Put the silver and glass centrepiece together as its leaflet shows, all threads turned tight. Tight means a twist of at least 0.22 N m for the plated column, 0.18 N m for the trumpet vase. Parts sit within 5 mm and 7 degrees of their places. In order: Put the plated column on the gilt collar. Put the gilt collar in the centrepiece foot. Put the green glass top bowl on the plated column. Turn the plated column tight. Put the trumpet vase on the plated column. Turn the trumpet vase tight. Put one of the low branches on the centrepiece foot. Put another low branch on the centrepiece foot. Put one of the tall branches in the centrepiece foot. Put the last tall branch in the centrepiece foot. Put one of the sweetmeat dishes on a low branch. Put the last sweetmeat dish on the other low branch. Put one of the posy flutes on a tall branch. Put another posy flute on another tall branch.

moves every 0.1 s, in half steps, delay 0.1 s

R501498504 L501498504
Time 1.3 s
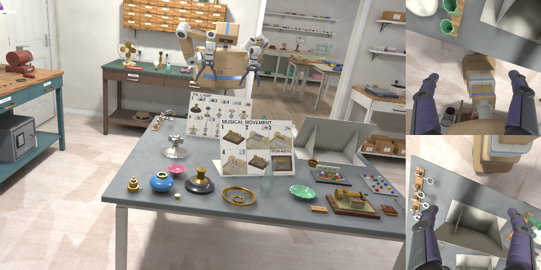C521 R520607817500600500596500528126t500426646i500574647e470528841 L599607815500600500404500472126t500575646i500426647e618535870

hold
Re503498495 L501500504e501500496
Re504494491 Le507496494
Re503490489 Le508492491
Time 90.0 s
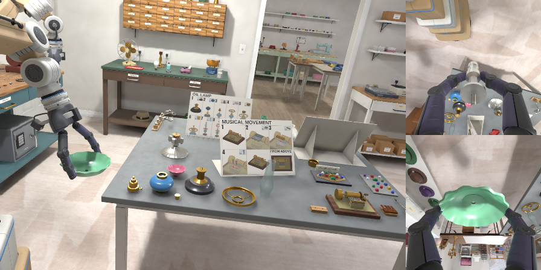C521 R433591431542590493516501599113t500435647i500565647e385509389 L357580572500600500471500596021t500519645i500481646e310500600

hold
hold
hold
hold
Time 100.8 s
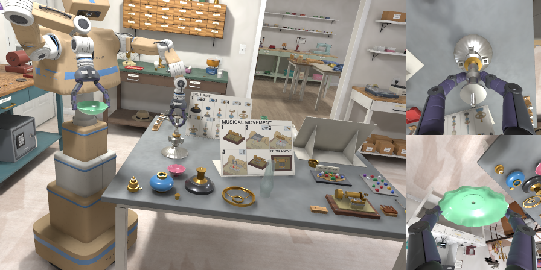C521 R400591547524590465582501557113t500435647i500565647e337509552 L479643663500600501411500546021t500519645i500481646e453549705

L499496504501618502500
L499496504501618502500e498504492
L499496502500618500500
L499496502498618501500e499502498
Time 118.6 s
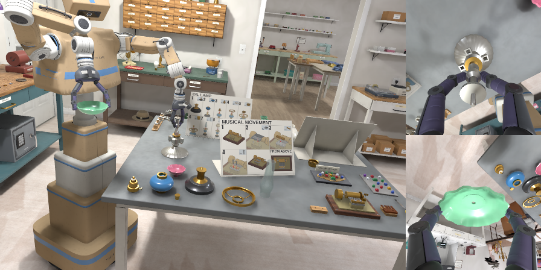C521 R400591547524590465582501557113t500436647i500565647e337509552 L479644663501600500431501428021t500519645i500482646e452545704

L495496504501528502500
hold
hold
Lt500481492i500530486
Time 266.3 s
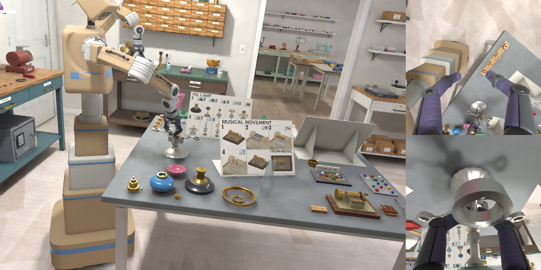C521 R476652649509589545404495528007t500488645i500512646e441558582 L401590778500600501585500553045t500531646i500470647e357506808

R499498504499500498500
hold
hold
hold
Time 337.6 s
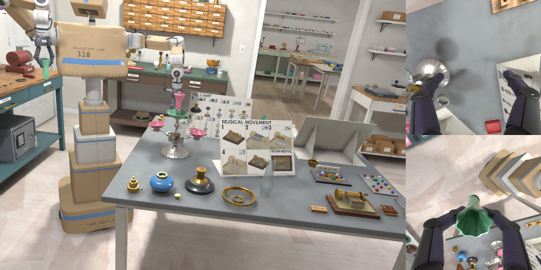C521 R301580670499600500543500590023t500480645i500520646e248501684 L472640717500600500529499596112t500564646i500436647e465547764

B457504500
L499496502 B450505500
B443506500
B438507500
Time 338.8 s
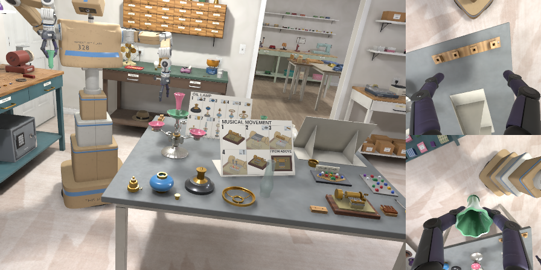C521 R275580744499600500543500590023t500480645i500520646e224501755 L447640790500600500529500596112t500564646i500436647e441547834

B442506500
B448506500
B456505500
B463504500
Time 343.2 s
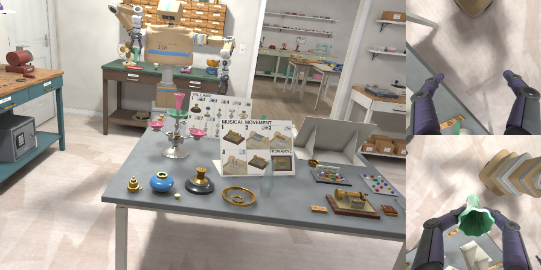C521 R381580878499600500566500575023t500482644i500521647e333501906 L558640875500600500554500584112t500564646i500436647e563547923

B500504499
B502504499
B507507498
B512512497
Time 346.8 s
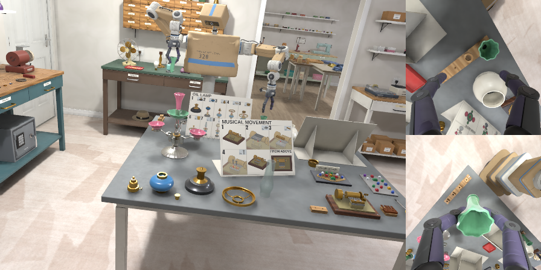C521 R457580811499600500579500562023t500481645i500521646e417501847 L631642783501600500561500579094t500554646i500443647e649548826

L499534569500474500500t500497500i500504500
L498534536501486502500t500497500i500504500
L498528513t500501500i500501500
L499518504i500508500
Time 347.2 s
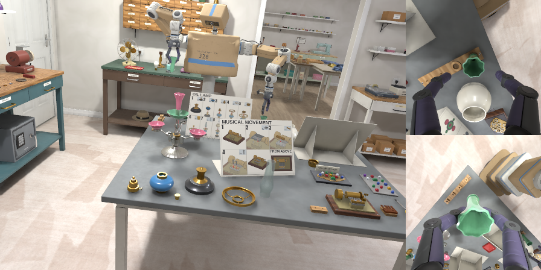C521 R457580811499600500579500562023t500481645i500521646e417501847 L631650795500600500548500588082t500549646i500450647e656552833

L499508502t500498500i500503500
Lt500498500i500502500
Lt500493500i500507500
Lt500499500i500502500
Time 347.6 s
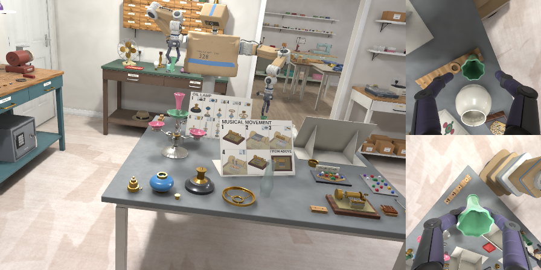C521 R457580811499600500579500562023t500481645i500521646e417501847 L631652795500600500548500588077t500549646i500455647e656554833

L498502501t500499500i500498500
L498522501
L499544502
L501554502e482524480
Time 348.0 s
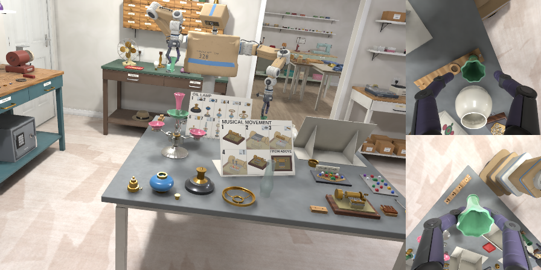C521 R457580811499600500579500562023t500481645i500521646e417501847 L631655795500600500548500588075t500547646i500455647e655555833

L498550501
L498538501
L499528504
L499514504
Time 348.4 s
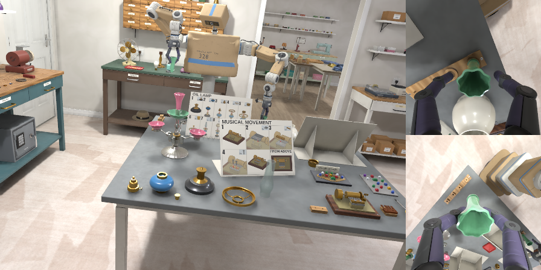C521 R457580811499600500579500562023t500481645i500521646e417501847 L631666795500600501548499588076t500547646i500454647e652560830

hold
hold
Rt500513495i500476490 L500496500
hold
hold
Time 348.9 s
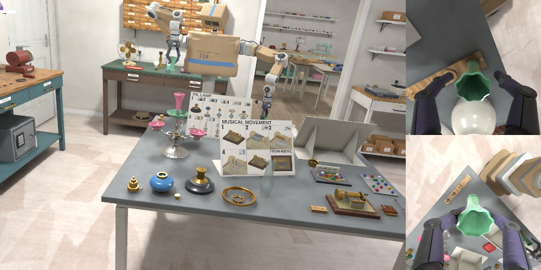C521 R457580811499600500579500562023t500481645i500521646e416501847 L631667795500600500548500588076t500547646i500454647e652561830

Lt500495500i500505500
Lt500489500i500511500
Lt500489500i500512500
Lt500489500i500512500
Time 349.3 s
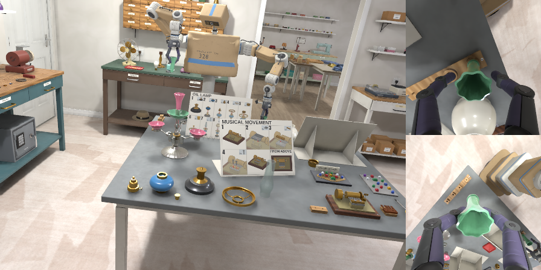C521 R457580811499600500579500562023t500481645i500521646e417501847 L631667795500600500548500587061t500539646i500461647e652561830

Lt500488500i500512500
Lt500488500i500513500
Lt500487500i500513500
Lt500497499i500503499
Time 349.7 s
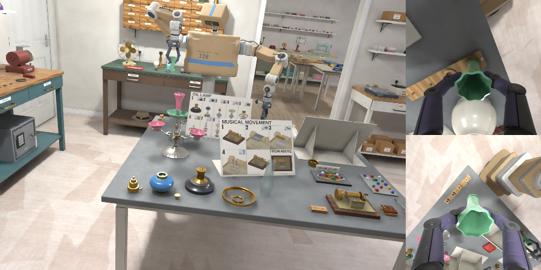C521 R457580811499600500579500562023t500481645i500521646e417501847 L631667795500600500548500588032t500524646i500476647e652561830

Lt500493498i500509497
Lt500488496i500517494
Lt500483493i500524490
Lt500484494
L499494502i500524491
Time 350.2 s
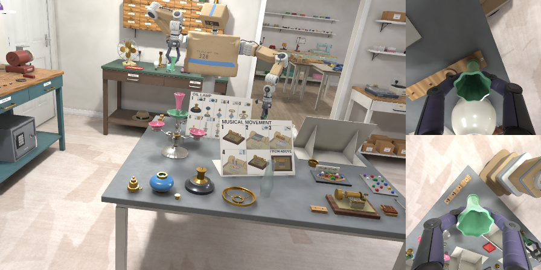C521 R457580811499600500579500562023t500481645i500521646e417501847 L631667795500600500548500588022t500519645i500480646e652561830

L499488502
L499480502
L499474502
L499472502
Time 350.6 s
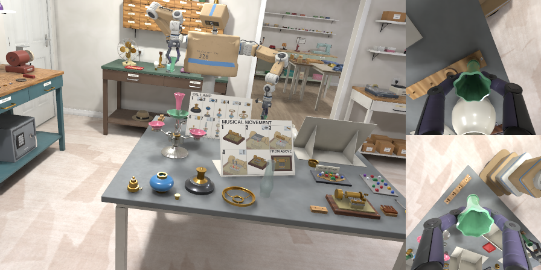C521 R457580811499600500579500562023t500481645i500521646e417501847 L631665795500600500548500588022t500519645i500480646e653560830

L501474502
L498476501
L499484502
hold
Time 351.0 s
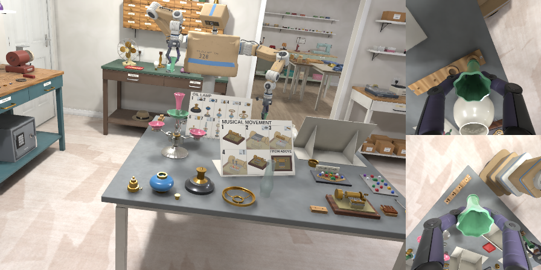C521 R457580811499600500579500562023t500481645i500521646e417501847 L631661795500600500548500587022t500519645i500480646e654558831

hold
hold
L492478502499510498500
L482460503499522498500
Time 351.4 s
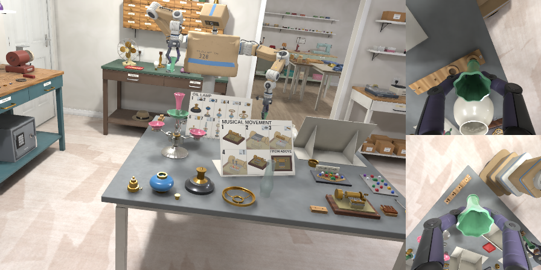C521 R457580811499600500579500562023t500481645i500521646e417501847 L631660795500600500549500587022t500519645i500480646e654557831

L467448508500540500500
L455448509502556499500
L446446507502566499500
L442448507502568499500e475466472
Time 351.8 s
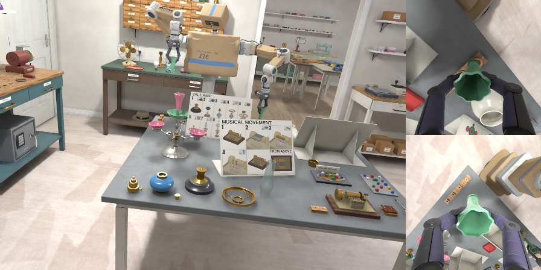C521 R457580811499600500579500562023t500481645i500521646e417501847 L623650796501600500574499567022t500519645i500480646e654553831

L442450507502566499500
L439452505502568499500
L437454506502568501500
L435454505502568501500
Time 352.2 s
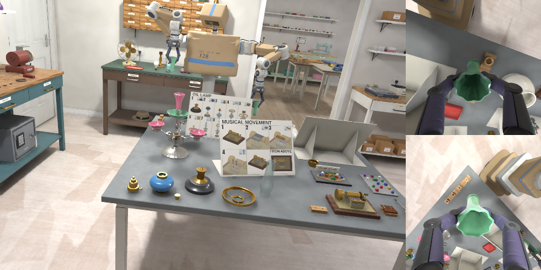C521 R457580811499600500579500562023t500481645i500521646e416500847 L611640796501600500597499523022t500519645i500480646e649546825

L436456502502566501500
L436458502502566499500e451466468
L434458501500568500500e444454471
L434462501501566502500e438452474
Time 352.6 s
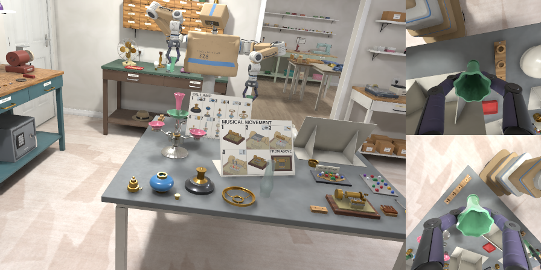C521 R457580811499600500579500562023t500481645i500521646e416500847 L598631796501600501597499475022t500519645i500480646e640540819

L431462499502568501500
L432464497502568501500
L430464495502568501500
L430464495501568502500
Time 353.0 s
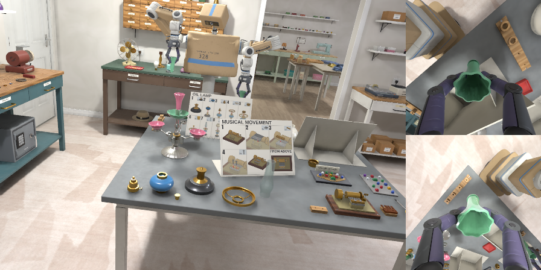C521 R457580811499600500579500562023t500481645i500521646e417501847 L583624795501600501573500432022t500519645i500480646e628532814

L432466497501566502500
L430466497501566502500
L428468496502566501500e429472494
L430468495501564502500
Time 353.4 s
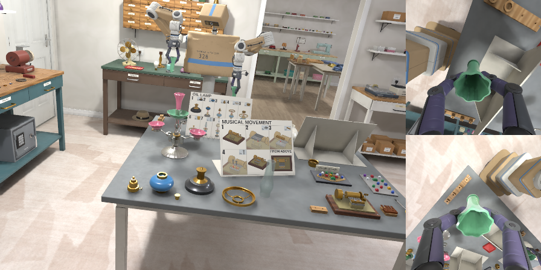C521 R457580811499600500579500562023t500481645i500521646e417501847 L568618794501600502533501406022t500519645i500480646e615527811

L443472496501554502500
L460480499501538502500
L478488502500522500500
hold
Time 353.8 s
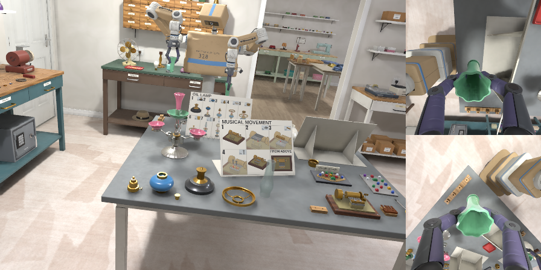C521 R457580811500600500579500562023t500481645i500521646e417501847 L557613793501600502498502400022t500519645i500480646e603522811

hold
Rt500513496i500475489
L502498501
hold
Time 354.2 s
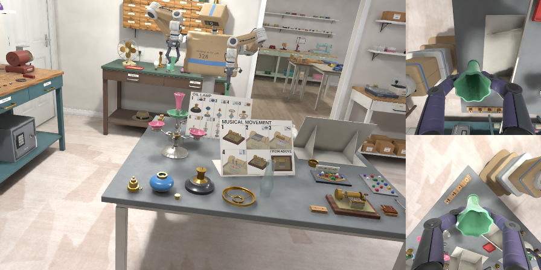C521 R457580811500600500579500562023t500480645i500520646e417501847 L557613793502600502497502400022t500519645i500480646e602521811

Ri500477490
B498498502
B495496505
B493493507
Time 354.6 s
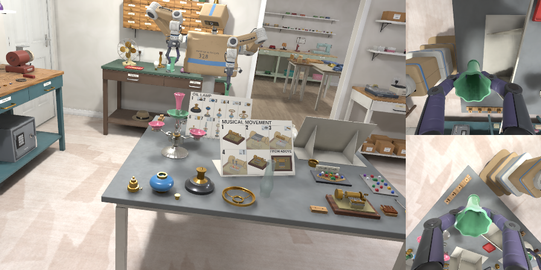C521 R457580811499600501579500562023t500480646i500520646e416501848 L557613793502600502498502400022t500519645i500480646e602522811

B490490509
B487488511
B485486514
B483483516
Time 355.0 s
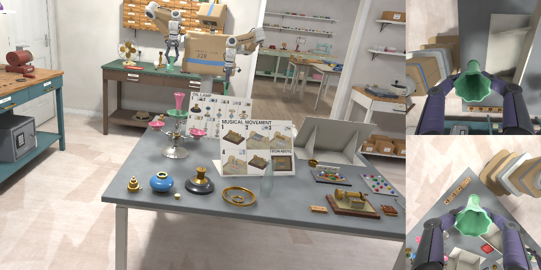C521 R455580814500600500577500564023t500480646i500520646e413501849 L555613799502600502501502400022t500519645i500480646e600522817

B480481518
B477478521
Rt500515494i500478491 B475476523
B473474524
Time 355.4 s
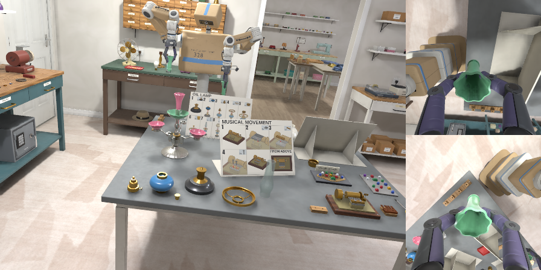C521 R451580819499600500573500568023t500480646i500520646e408501851 L552613809501600502506502400022t500519645i500480646e596522829

B471472526
B469470529
B468468530
B465466532
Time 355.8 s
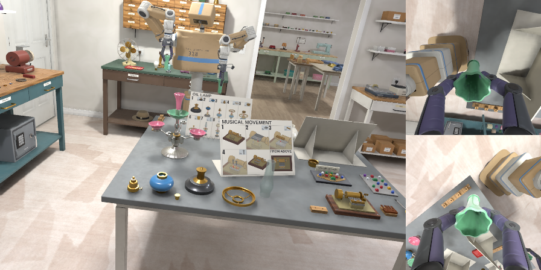C521 R444580825499600500567500574023t500480646i500520646e399501854 L546613824501600502514502401022t500519645i500480646e588522847

B463464534
B462462536
B461460537
B458458539
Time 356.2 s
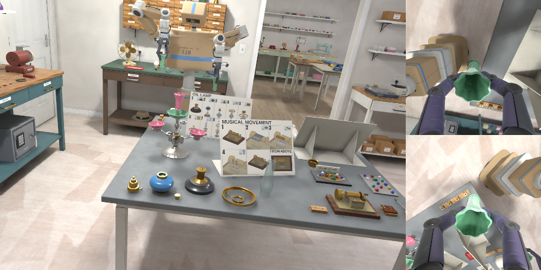C521 R435580833499600500560500580023t500480646i500520646e388501857 L537613841501600502524502403022t500519645i500480646e577522868

B458458539
B457457540
B455455542
B454454543
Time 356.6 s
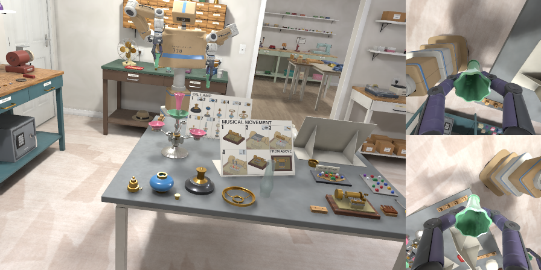C521 R424580840499600500550500587023t500480646i500520646e375501859 L524613860501600502535502406022t500519645i500480646e561522891

B453453544
B452452545
B452451545
B453452544
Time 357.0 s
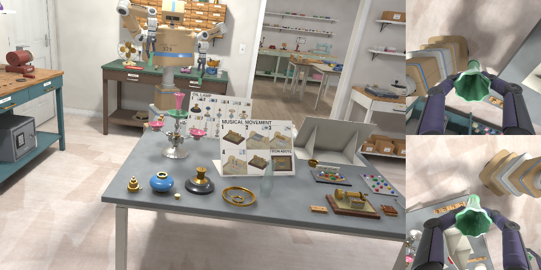C521 R411580847499600500538500592023t500480646i500520646e360501859 L507613880501600502547502412022t500519645i500480646e540522915

B451451546
B450450546
B451451545
B451451546
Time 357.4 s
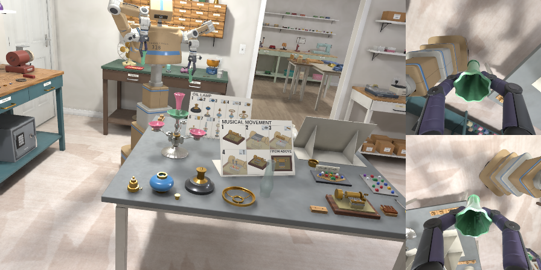C521 R397580852499600500526500597023t500480646i500520646e344501857 L488613897500600503558502419022t500519645i500480646e516522936

B452451546
B453451545
B452451545
B453453543
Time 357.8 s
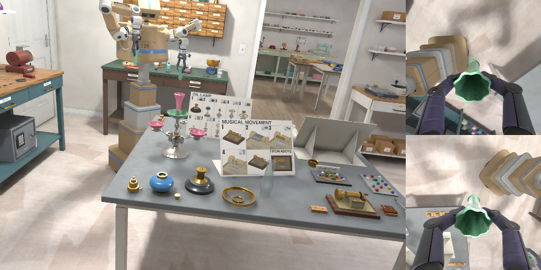C521 R382580855499600500513500599023t500480646i500520646e329501853 L466613912500600503568502427022t500519645i500480646e489522955

B454454542
B454454543
B455455543
B457456541
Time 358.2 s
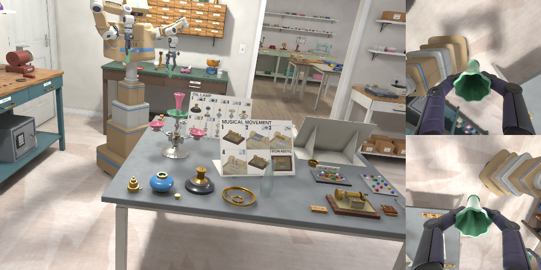C521 R367580856499600500500500600023t500480646i500520646e315501848 L443613923500600503577502436022t500519645i500480646e461522969

B457457540
B458459538
B460461537
B462461536
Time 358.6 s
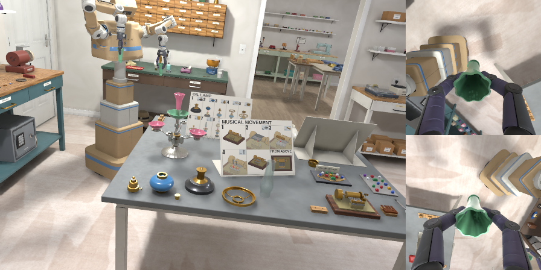C521 R354580856499600500489500599023t500480646i500520646e303501841 L422613931499600502584502445022t500519645i500480646e434522978

B465464533
B465466532
B467468530
B470470528
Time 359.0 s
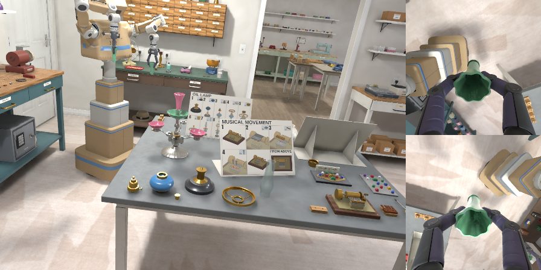C521 R343580854499600500479500598023t500480646i500520646e294501834 L403613935499600502589502454022t500519645i500480646e409522984

B472473526
B473474525
B476476522
B478478521
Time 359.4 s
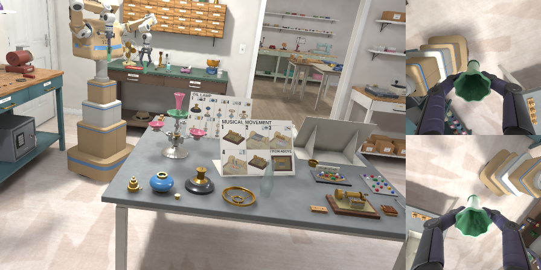C521 R334580852499600500472500596023t500480646i500520646e287501829 L389613938499600502592502461022t500519645i500480646e390522986

B480481518
B482483516
B485486514
B488488512
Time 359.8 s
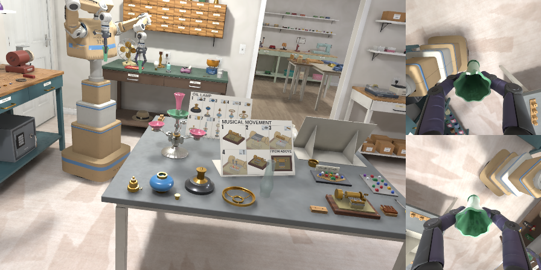C521 R329580850499600500467500594023t500480646i500520646e282501824 L378613939499600502594502465022t500519645i500480646e377522987

B490491509
B493493506
Rt500516494i500479492 B495496504
B498498502
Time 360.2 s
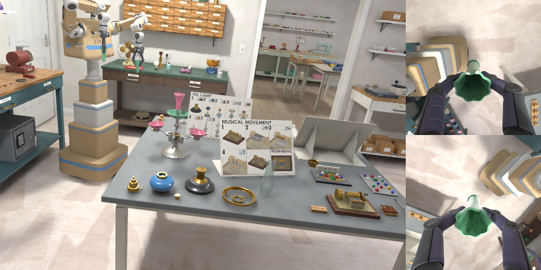C521 R326580849499600500465500594023t500480646i500520646e280501822 L373613939499600502595502468022t500519645i500480646e370522988

B501498500
B504495500
B507492500
B511488500
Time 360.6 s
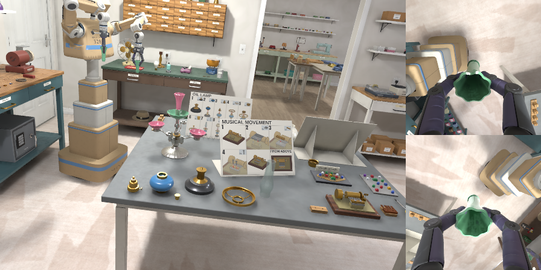C521 R326580848499600500465500594023t500480646i500520646e280501820 L374613938499600502595502468022t500519645i500480646e370522987

B514483500
B516479501
B519476501
B522473501
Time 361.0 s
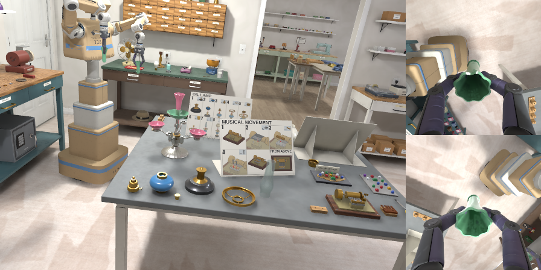C521 R330580839499600500464500593023t500480646i500520646e283501812 L377613929499600502595502468022t500519645i500480646e372522979

B525470500
B528466500
B530463501
B533460501
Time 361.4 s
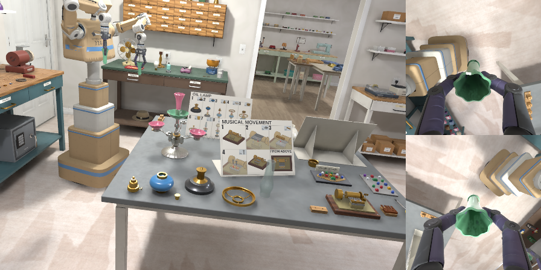C521 R336580823499600500464500593023t500480646i500520646e288501797 L383613913499600502595502468022t500519645i500480646e378522964

B535458501
B538454501
B538452501
B541448501
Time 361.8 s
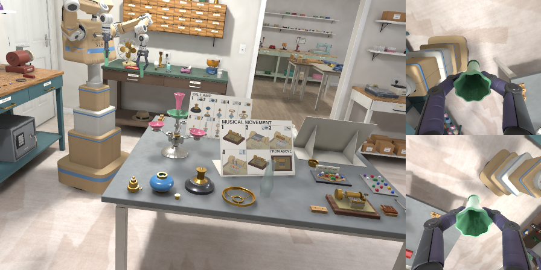C521 R345580801499600500464500593023t500480646i500520646e297501776 L391613891499600502595502468022t500519645i500480646e386522943

B543447501
B544447501
B546444501
B547442501
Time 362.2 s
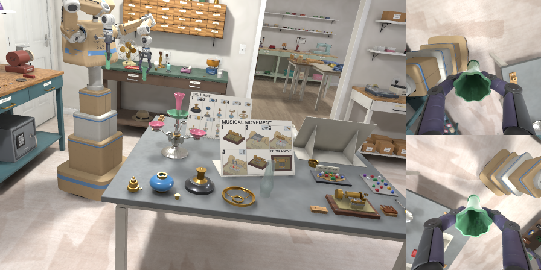C521 R355580774500600500464500593023t500480646i500520646e307501750 L401613865499600502595502469022t500519645i500480646e396522917

B547442502
B549440502
B549439501
B549439501
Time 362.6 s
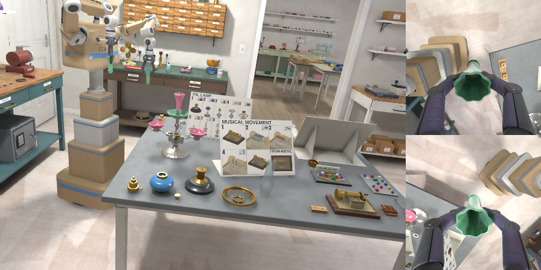C521 R367580745500600500463500593023t500480646i500520646e319501720 L413613836499600502595502469022t500519645i500480646e407522888

B550439501
B549441501
B549440501
B548440502
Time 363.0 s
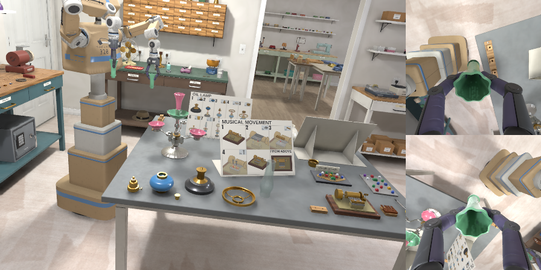C521 R379580714500600500463500593023t500480646i500520646e331501690 L425613805499600502595502469022t500519645i500480646e418522858

B548441502
B548442501
B545444501
B543446501
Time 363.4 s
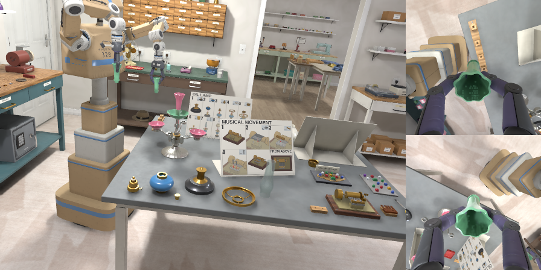C521 R391580685499600500463500593023t500480646i500520646e343501660 L436613776499600502595502470022t500519645i500480646e430522828

B542448501
B542449501
B539452501
B538454501
